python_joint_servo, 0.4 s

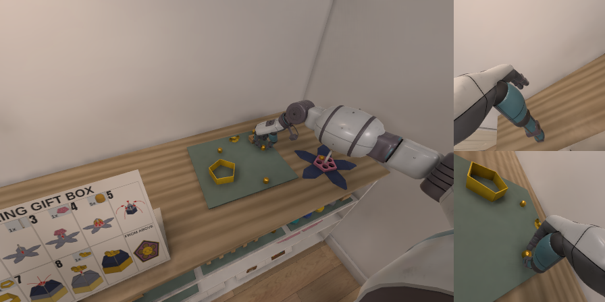R joints 52 63 -37 91 78 -51 -35, 723 -466 855, 12 -13 -98, 72 70 0, 7, tips 22 39 153, 24 77 155, 8 54 89. L joints 73 53 -23 110 56 -98 30, 714 370 1197, 0 0 -100, -100 0 0, 119, tips 22 14 152, 30 -130 154, 6 -130 154. Torso joints 494. Base. Head -24 44. Camera 182 -33 1464, 66 -29 -69, -41 -91 0
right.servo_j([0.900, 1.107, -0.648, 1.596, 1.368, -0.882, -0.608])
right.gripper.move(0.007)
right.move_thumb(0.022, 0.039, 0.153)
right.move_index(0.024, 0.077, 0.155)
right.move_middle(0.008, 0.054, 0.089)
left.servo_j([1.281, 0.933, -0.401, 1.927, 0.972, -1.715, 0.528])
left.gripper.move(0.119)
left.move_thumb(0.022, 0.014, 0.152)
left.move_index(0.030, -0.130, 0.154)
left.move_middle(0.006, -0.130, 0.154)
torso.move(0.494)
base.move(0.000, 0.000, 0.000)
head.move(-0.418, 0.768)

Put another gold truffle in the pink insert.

right.servo_j([0.873, 1.195, -0.609, 1.684, 1.349, -0.873, -0.453])
right.gripper.move(0.000)
right.move_thumb(0.023, 0.045, 0.151)
right.move_index(0.025, 0.071, 0.153)
right.move_middle(0.008, 0.054, 0.084)
left.servo_j([1.280, 0.934, -0.400, 1.929, 0.973, -1.716, 0.529])
head.move(-0.417, 0.767)
